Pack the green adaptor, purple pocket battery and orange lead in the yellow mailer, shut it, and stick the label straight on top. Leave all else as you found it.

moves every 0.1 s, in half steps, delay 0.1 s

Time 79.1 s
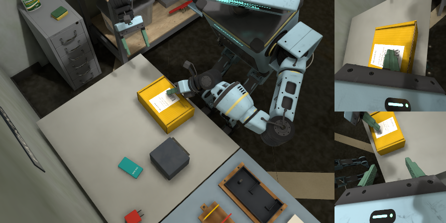C561 R470734446532579447414500449080e461716548 L501755407424564512560562550000e600731351

hold
hold
L500502500
L500504500
L500504500
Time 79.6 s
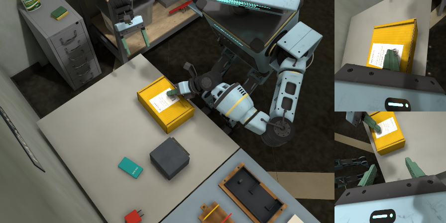C561 R470734446532579447414500449080e461716548 L501756407424564512560562550000e601732351

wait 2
L500504500
L500506500
hold
L500506500500500498500
hold
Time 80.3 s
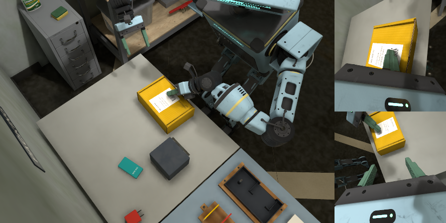C561 R471734446532579447414500449080e461716548 L501757407424564512560562550000e601733351

hold
L500492500
L494480496
L471480478
L454494461
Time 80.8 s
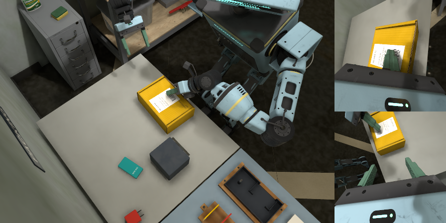C561 R470734446532579447414500449080e461716548 L500754406424564512560562550000e600731351

L464514470e490498503
L487526491
L500518500
hold
